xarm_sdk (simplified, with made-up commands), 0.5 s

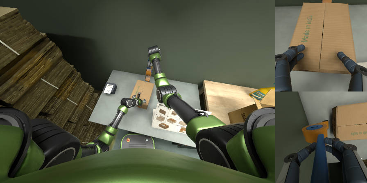R 786 -124 302, 9 8 -99, -94 34 -6, 16, tips 0 -17 145, 12 15 146, -12 16 146. L 494 -18 144, 63 -15 -76, -31 -95 -7, 84, tips 0 51 145, 12 -49 147, -12 -52 146. Base. Head 0 60. Camera 100 0 963, 50 0 -87, 0 -100 0
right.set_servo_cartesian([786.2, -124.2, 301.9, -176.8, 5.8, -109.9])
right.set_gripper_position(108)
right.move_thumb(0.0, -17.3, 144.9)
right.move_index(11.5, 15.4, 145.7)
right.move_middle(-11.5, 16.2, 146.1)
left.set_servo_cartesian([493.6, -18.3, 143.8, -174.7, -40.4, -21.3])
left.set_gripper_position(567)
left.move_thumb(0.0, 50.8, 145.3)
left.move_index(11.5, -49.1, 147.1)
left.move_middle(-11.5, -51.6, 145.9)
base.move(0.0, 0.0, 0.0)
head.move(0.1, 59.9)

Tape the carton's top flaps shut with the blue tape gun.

right.set_servo_cartesian([726.3, -104.2, 295.1, -187.6, 7.5, -109.3])
right.set_gripper_position(8)
right.move_thumb(0.0, 5.0, 134.0)
right.move_index(11.5, -1.7, 138.6)
right.move_middle(-11.5, -1.1, 139.6)
left.set_servo_cartesian([492.4, -16.3, 135.2, -174.1, -39.6, -21.3])
left.set_gripper_position(560)
left.move_thumb(0.0, 50.9, 145.7)
left.move_index(11.5, -49.5, 147.1)
left.move_middle(-11.5, -49.5, 147.1)
base.move(-0.2, 0.2, 0.0)
